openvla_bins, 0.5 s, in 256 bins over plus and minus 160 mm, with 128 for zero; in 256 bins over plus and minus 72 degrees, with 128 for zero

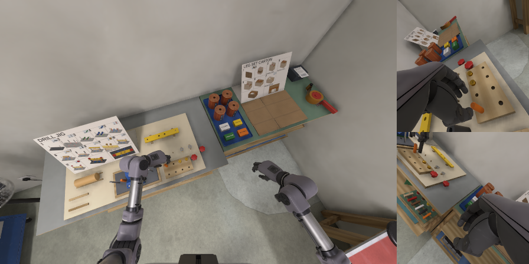R 320 220 712, 0 41 91, -57 -75 34, 22, tips 15 29 124, 22 66 126, 5 65 125, -11 40 66, -27 38 60. L -207 189 793, 0 41 91, -87 45 -20, 29, tips 15 -25 124, 22 -68 125, 5 -68 125, -11 -40 66, -27 -37 59. Base. Head 0 66. Camera 928, 0 -41 -91

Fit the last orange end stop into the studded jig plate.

128 128 128 128 128 128 57 128 128 128 128 128 128 128 128 128 128 128 128 128 128 128 128 131 135 128 128 128 76 128 128 128 128 128 128 128 128 128 128 128 128 128 128 128 128 128 128 128 128
